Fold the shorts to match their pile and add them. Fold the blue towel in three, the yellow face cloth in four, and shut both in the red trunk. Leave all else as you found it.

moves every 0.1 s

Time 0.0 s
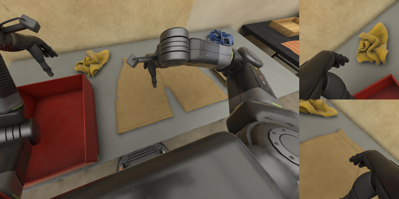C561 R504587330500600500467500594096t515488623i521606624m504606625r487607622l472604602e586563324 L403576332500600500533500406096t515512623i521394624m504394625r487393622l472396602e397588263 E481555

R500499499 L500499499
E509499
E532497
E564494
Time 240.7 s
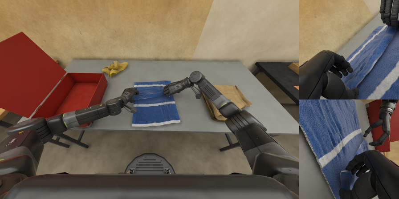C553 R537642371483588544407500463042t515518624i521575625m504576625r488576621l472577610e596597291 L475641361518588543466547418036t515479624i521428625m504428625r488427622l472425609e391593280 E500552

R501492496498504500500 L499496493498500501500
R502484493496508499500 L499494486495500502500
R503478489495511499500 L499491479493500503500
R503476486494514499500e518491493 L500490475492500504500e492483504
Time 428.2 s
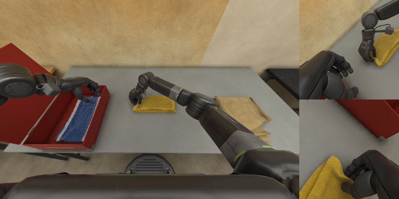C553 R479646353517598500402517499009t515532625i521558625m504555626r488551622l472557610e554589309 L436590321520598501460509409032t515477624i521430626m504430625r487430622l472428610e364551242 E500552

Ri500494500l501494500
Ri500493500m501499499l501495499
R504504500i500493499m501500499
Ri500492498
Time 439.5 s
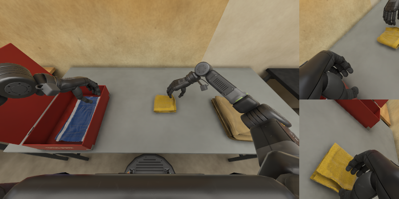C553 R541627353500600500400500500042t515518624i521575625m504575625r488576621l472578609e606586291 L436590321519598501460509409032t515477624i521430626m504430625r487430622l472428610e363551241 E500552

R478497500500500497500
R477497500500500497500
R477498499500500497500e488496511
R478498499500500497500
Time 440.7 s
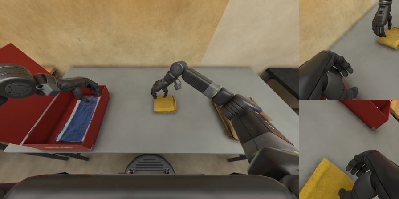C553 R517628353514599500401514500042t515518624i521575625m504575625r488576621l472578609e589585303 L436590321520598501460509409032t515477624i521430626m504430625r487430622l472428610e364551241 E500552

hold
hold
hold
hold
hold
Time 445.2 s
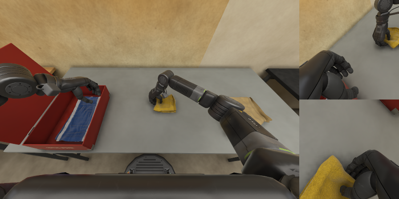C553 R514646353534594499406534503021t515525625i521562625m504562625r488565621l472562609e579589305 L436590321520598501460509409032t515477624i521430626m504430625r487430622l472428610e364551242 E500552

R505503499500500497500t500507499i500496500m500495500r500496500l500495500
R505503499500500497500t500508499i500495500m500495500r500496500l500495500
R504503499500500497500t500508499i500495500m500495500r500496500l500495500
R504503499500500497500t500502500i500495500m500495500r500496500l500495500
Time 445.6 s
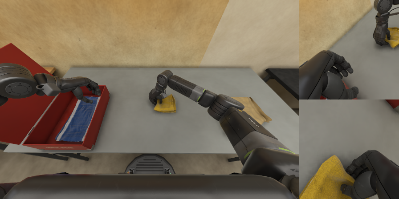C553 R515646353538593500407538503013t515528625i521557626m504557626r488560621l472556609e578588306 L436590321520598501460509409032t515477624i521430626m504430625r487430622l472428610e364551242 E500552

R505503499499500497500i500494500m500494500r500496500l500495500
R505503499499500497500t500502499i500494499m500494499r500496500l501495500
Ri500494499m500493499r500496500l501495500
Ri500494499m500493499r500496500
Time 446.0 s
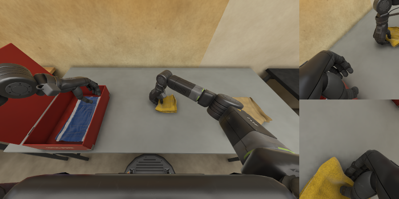C553 R516646353540591499409540502012t515524625i521552626m504551626r488555621l473550609e577588306 L436590321520598501460509409032t515477624i521430626m504430625r487430622l472428610e364551242 E500552

Rr500496500
Rt501515497i500496498m501497498r500493500
Rt503532491i499488495m501493496
Rt505545481i498481490m501489493
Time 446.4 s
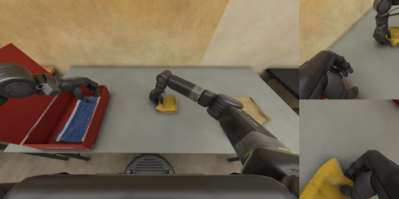C553 R516646353541591499409541502008t515526625i521550625m504549626r488548622l473549609e577588306 L436590321520598501460509409032t515477624i521430626m504430625r487430622l472428610e364551242 E500552

Rt506547478i498478489m501487493
hold
Rt505546477
Ri498477488m499486492
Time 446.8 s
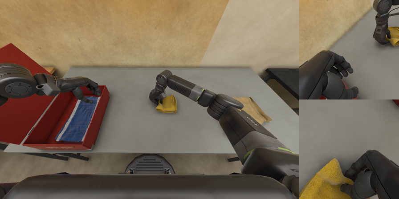C553 R516646353541591499409541502006t515528625i520549625m506550626r488548622l473549609e577588306 L436590321520598501460509409032t515477624i521430626m504430625r487430622l472428610e364551242 E500552

R501501500t506547477
hold
Ri497476487m502486493
Rt506547477
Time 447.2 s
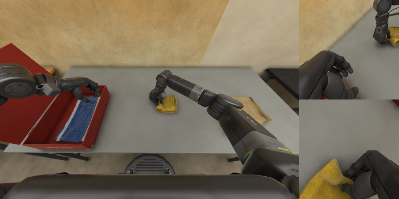C553 R516646353541591499409541502006t515528625i521549625m504549626r488548622l473549609e577588306 L436590321520598501460509409032t515477624i521430626m504430625r487430622l472428610e364551242 E500552

R502496499
R503489499
R505481499500500499500e506489504
R506474499
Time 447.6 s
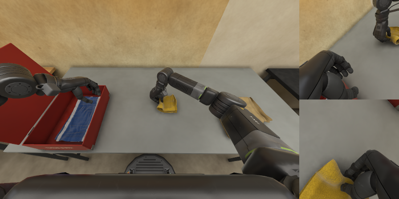C553 R517641353541591499409541502005t515529625i522549625m504549626r488548622l473549609e579585307 L436590321520598501460509409032t515477624i521430626m504430625r487430622l472428610e364550241 E500552

R507471499500501499500
R507471499
R508471499500502499500
R509471499500503500500
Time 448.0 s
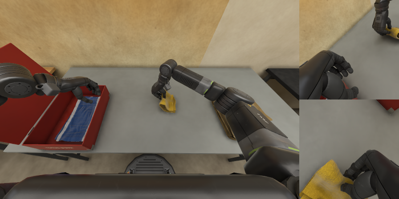C553 R520629353542591498409542504005t515529625i522549625m504549626r488548622l473549609e582580308 L436590321520598501460509409032t515477624i521430626m504430625r487430622l472428610e364551241 E500552

R509471498500503501500
R510472497500503500500
R510472497500504500500
R510472496500504500500
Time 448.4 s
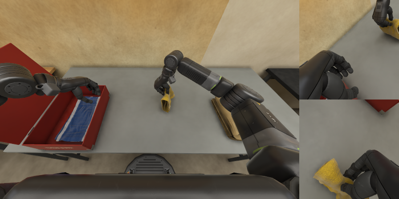C553 R523619352541591497409541508005t515529625i522549625m504549626r488548622l473549609e586576308 L436590321520598501460509409032t515477624i521430626m504430625r487430622l472428610e364551241 E500552

R512473495500504501500
R512474495500504501500
R513476495500507501500
R513476495500510501500
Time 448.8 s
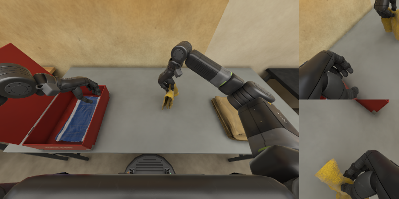C553 R529607350539592494410540517005t515529625i522549625m504549626r488548622l473549609e591572307 L436590321520598501460509409032t515477624i521430626m504430625r487430622l472428610e364551241 E500552

R513476494500511502500e515489495
R513476493501511502500
R514477493501511502500
R515478492501511502500
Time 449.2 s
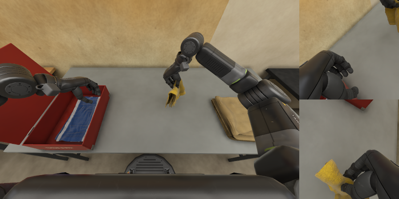C553 R534598347535593489412536531005t514529625i522549625m504549626r487548622l473549609e597568305 L436590321520598501460509409032t515477624i521430626m504430625r487430622l472428610e363551241 E500552

R515478491500511502500
R516479490500511502500
R516480490501511502500
R517480490501512502500
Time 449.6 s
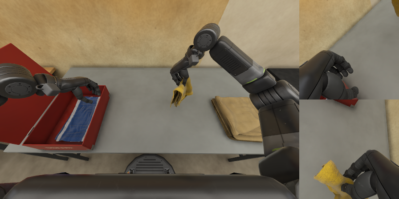C553 R540589343529594485417533546005t514529625i522549625m504550627r487548622l473549609e604565301 L436590321520598501460509409032t515477624i521430626m504430625r487430622l472428610e363551241 E500552

R516481490500511502500
R515483490500509501500
R512487491500507501500
R509490493500506501500
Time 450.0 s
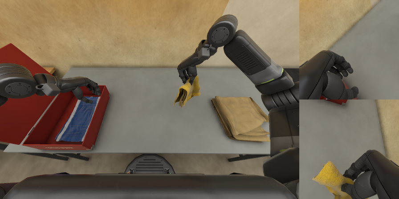C553 R545583339525595482423531556005t513529625i522549625m504550627r487548622l473549609e609563297 L436590321520598501460509409032t515477624i521430626m504430625r487430622l472428610e363551241 E500552

R505494496500504501500
hold
hold
R501500500500500499500
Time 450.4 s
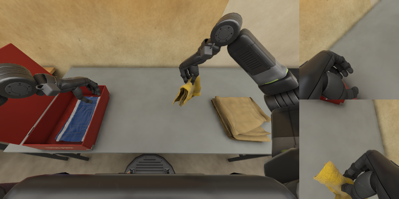C553 R546582339524595481424531558005t513529625i522549625m504550627r487548622l473549609e611563296 L436590321519598501460509409032t515477624i521430626m504430625r487430622l472428610e363551241 E500552

hold
hold
hold
hold
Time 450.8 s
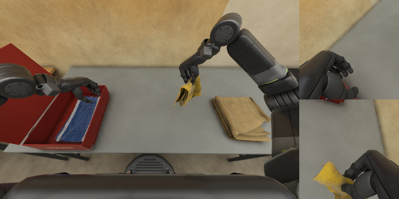C553 R546582339525595481425531558005t513529625i522549625m504550627r487548622l473549609e611563296 L436590321519598501460509409032t515477624i521430626m504430625r487430622l472428610e363551241 E500552

hold
hold
hold
hold
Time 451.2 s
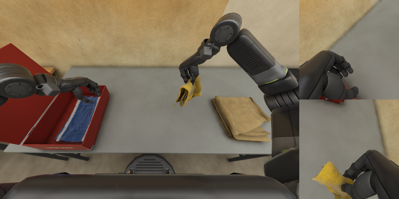C553 R546582339525595481425531558005t513529625i522549625m504550627r487548622l473549609e611563296 L436590321519598501460509409032t515477624i521430626m504430625r487430622l472428610e363551241 E500552

hold
hold
hold
hold
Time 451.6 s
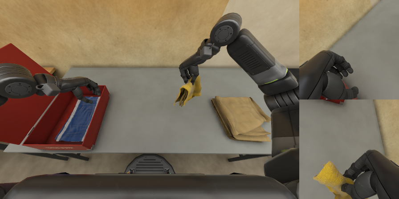C553 R546582339525595481425531558005t513529625i522549625m504550627r487548622l473549609e611563296 L436590321519598501460509409032t515477624i521430626m504430625r487430622l472428610e363551241 E500552

hold
hold
hold
hold
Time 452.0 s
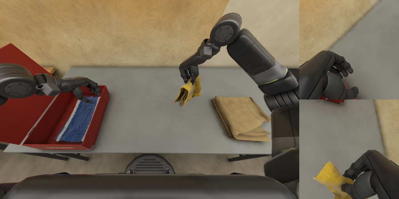C553 R546582339525595481425531558005t513529625i522549625m504550627r487548622l473549609e611563296 L436590321519598501460509409032t515477624i521430626m504430625r487430622l472428610e363551241 E500552

hold
hold
hold
hold
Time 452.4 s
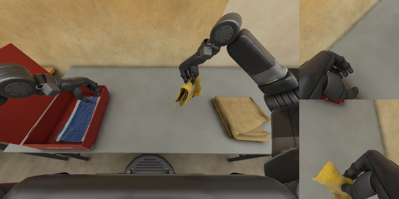C553 R546582339525595481425531558005t513529625i522549625m504550627r487548622l473549609e611563296 L436590321519598501460509409032t515477624i521430626m504430625r487430622l472428610e363551241 E500552

hold
hold
hold
hold
hold
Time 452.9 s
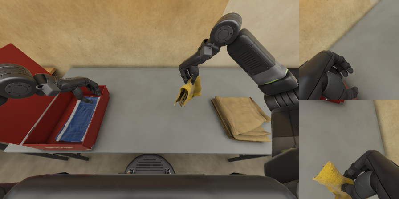C553 R546582339525595481425531558005t513529625i522549625m504550627r487548622l473549609e611563296 L436590321519598501460509409032t515477624i521430626m504430625r487430622l472428610e363551241 E500552

hold
hold
R500498499501503500500
R499498499502507501500
R498497499503509501500
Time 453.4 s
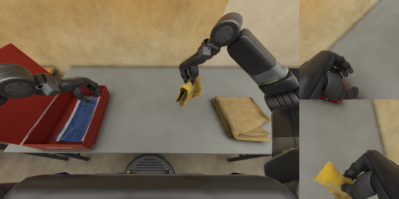C553 R546582339524595482426530560005t513529625i522549625m504550627r487548622l473549609e611562296 L436590321519598501460509409032t515477624i521430626m504430625r487430622l472428610e363551241 E500552

R498497499503511501500
R498496500503512500500
R498496500503512500500
R497497499504512501500
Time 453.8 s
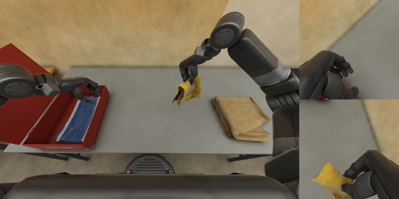C553 R545581339520596482437527573005t513529625i522549625m504550627r487548622l473549609e611562296 L436590321519598501460509409032t515477624i521430626m504430625r487430622l472428610e363551242 E500552

R497497499504512501500
R498496499503513501500
R498496499503513501500
R498496499504512500500
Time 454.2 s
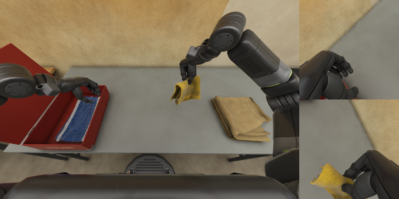C553 R543580339515598484453521585005t512529625i522549625m504550627r487548622l473549609e611562296 L436590321519598501460509409032t515477624i521430626m504430625r487430622l472428610e363551242 E500552

R497497499504512500500
R497497499503512501500
R498497499503512501500e499495502
R498496499503512500500
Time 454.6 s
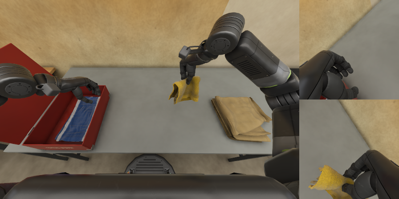C553 R542579339512598486466517593005t512529625i522549625m504550627r487549622l473549609e611561297 L436590321519598501460509409032t515477624i521430626m504430625r487430622l472428610e363551242 E500552

R498496499504512500500
R497496500504512501500e498492503
R498497499503512501500e501487501
R498496499503512501500e501483501
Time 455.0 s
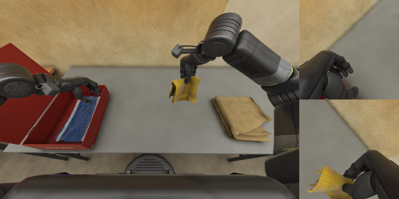C553 R540577339509599490485511598005t511530625i522549625m504550627r487549622l473549609e610557298 L436590321519598501460509409032t515477624i521430626m504430625r487430622l472428610e363551241 E500552

R498496499504513501500t509546477e498482502
R497497499504513501500e497484503
R497497499503512500500m501484491e496484504
R498497499503512500500e497483503
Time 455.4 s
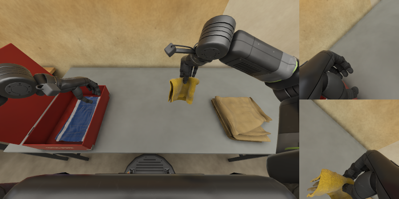C553 R539576339506600494503506600005t511530625i522549625m504551627r487549622l473549609e609550299 L436590321519598501460509409032t515477624i521430626m504430625r487430622l472428610e363551242 E500552

R498496499503512501500e494481503
R497496499503512501500e495481503
R497497499503512501500e492481504
R498497499504512500500e492480503
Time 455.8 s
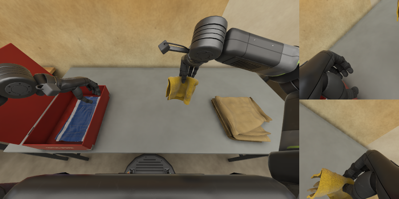C553 R537575338505600497518502598004t510530624i522548625m504551627r487549622l473549609e606542300 L436590321519598501460509409032t515477624i521430626m504430625r487430622l472428610e363551242 E500552

R498497499504512500500e493482503
R498497499503512501500e490481503
R497497499503512501500e490481503
R498496499503511501500e490481502
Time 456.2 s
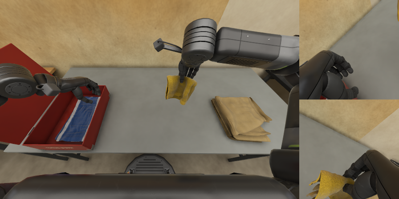C553 R536575338504600502535497594004t510530624i522548625m504551627r487549622l473549609e603534301 L436590321520598501460509409032t515477624i521430626m504430625r487430622l472428610e363551242 E500552

R498497499503510501500e491482501
R499497499502508500500e491484501
R500498499502507500500
Re497494500
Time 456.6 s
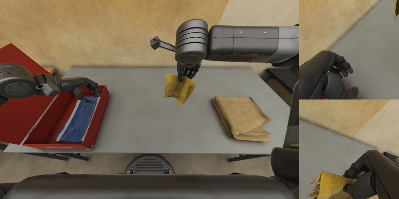C553 R535574338504600506548493587004t509530624i522548625m504551627r487549622l473549609e599528302 L436590321520598501460509409032t515477624i521430626m504430625r487430622l472428610e364551242 E500552

R501499500
hold
hold
hold
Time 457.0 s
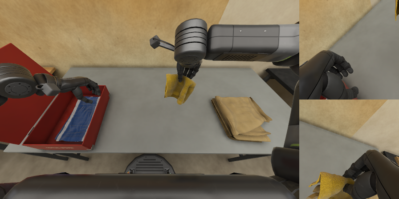C553 R535573338504600506549493587004t509530624i522548625m504551627r487549622l473549609e599527302 L436590321520598501460509409032t515477624i521430626m504430625r487430622l472428610e363551242 E500552

B500501503
B498504511
B496508525
B493513539
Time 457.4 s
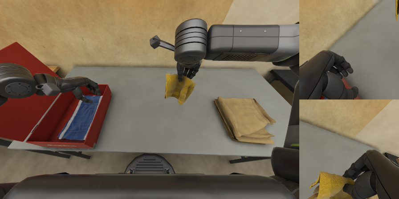C553 R535574338504600506549493587004t509530624i522548625m504551627r487549622l473549609e598527301 L436590321519598501460508409032t515477624i521430626m504430625r487430622l472428610e363551241 E500552

B491518552
B489521561
B488523569
B487524573
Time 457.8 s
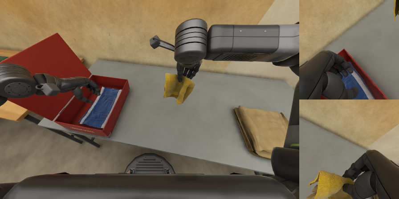C553 R535573338504600506549493587004t510530624i522548625m504551627r487549622l473549609e599527302 L436590321520598501460509409032t515477624i521430626m504430625r487430622l472428610e364551241 E500552

B486525576
B486525574
B487523570
B489521564
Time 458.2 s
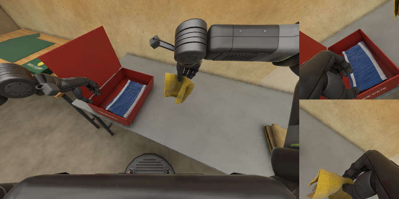C553 R535573338504600506549493587004t511530625i522548625m504551627r487549622l473549609e596527304 L436590321520598501460509409032t515477624i521430626m504430625r487430622l472428610e362551237 E500552

B490518555
B493515543
B495510530
B497505517
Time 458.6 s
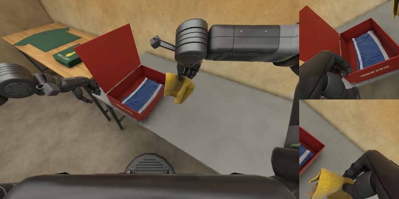C553 R535573338504600506549493587004t511530625i522548625m504551627r487549622l473549609e600527302 L437590321520598501460509409032t515477624i521430626m504430625r487430622l472428610e364551242 E500552

B501504506
B510511504
B520523507
B528534511
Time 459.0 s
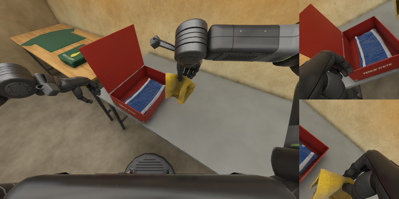C553 R534573339503600507549493587004t511530625i522548625m504551627r487549622l473549609e596527304 L435589322519598501460509409032t515477624i521430626m504430625r487430622l472428610e361551243 E500552

B533542513
B535545515
B535544515
B531538513
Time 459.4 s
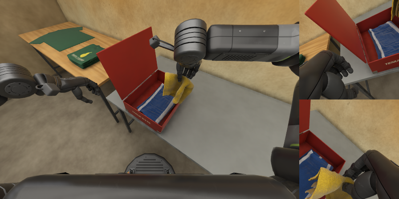C553 R535573338504600506549493587004t512530625i522549625m504551627r487549622l473549609e600527301 L436590321520598501460509409032t515477624i521430626m504430625r487430622l472428610e365551241 E500552

B523528509
B513516505
hold
hold
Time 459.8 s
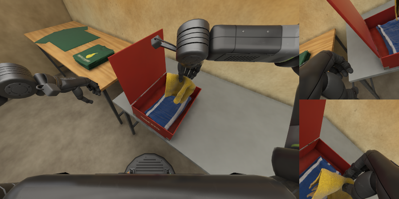C553 R536573337504600506549493587004t512530625i522549625m504551627r487549622l473549609e602527300 L437590320520598500460509409032t515477624i521430626m504430625r487430622l472428610e365550240 E500552

hold
hold
hold
hold
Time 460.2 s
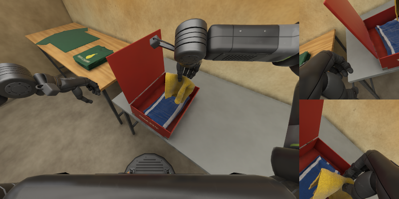C553 R535573338504600506549493587004t512530625i522549625m504551627r487549622l473549609e598527302 L436590321519598501460509409032t515477624i521430626m504430625r487430622l472428610e363551242 E500552

hold
hold
hold
hold
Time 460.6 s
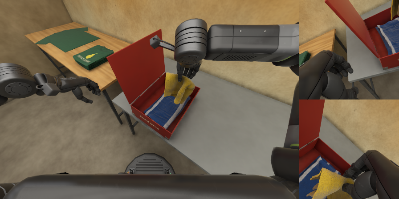C553 R535573338504600506549493587004t512530625i522549625m504551627r487549622l473549609e599527302 L436590321520598501460509409032t515477624i521430626m504430625r487430622l472428610e364551242 E500552

hold
hold
hold
hold
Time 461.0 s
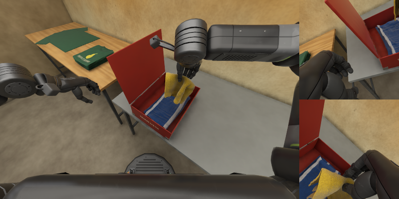C553 R535573338504600506549493587004t512530625i522549625m504551627r487549622l473549609e599527302 L436590321520598501460509409032t515477624i521430626m504430625r487430622l472428610e364551241 E500552

hold
R499503499498500502500
R496508499496501504500e500499500
R493513500494501506500e498497500
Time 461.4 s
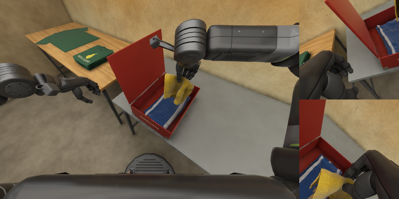C553 R534575338501600503550497587004t512530625i522548625m504551627r487549622l473549609e599527302 L436590321520598501460509409032t515477624i521430626m504430625r487430622l472428610e363551242 E500552

R492515500493501507500e499501501
R492517499493501508500
R493518499493502508500
R494518500492502508500
